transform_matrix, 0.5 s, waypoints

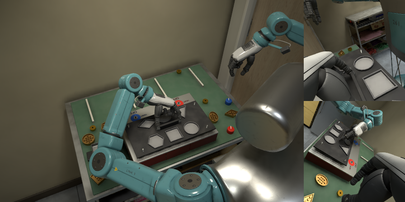R 480 -171 1045, 0 0 -100, 26 97 0, 13, tips 15 27 124, 15 67 125, 6 43 74. L 438 146 939, -43 -2 -90, 1 100 -3, 51, tips 15 -1 126, 15 -89 126, 6 -45 63. Base. Camera -77 405 1683, 64 -24 -73, -38 -92 -3
right matrix: -0.966 0.259 -0.001 0.480 0.259 0.966 0.002 -0.171 0.001 0.002 -1.000 1.045; gripper: 0.013; thumb: 0.015 0.027 0.124; index: 0.015 0.067 0.125; middle: 0.006 0.043 0.074
left matrix: -0.905 0.014 -0.426 0.438 0.024 1.000 -0.018 0.146 0.426 -0.026 -0.905 0.939; gripper: 0.051; thumb: 0.015 -0.001 0.126; index: 0.015 -0.089 0.126; middle: 0.006 -0.045 0.063
base: 0.000 0.000 0.000

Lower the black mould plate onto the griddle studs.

right matrix: -0.968 0.250 -0.001 0.472 0.250 0.968 0.002 -0.172 0.001 0.002 -1.000 1.050; gripper: 0.025; thumb: 0.015 0.017 0.124; index: 0.015 0.077 0.125; middle: 0.006 0.044 0.074
left matrix: -0.904 0.014 -0.426 0.437 0.023 1.000 -0.015 0.145 0.426 -0.023 -0.904 0.937; gripper: 0.037; thumb: 0.016 -0.001 0.126; index: 0.015 -0.088 0.126
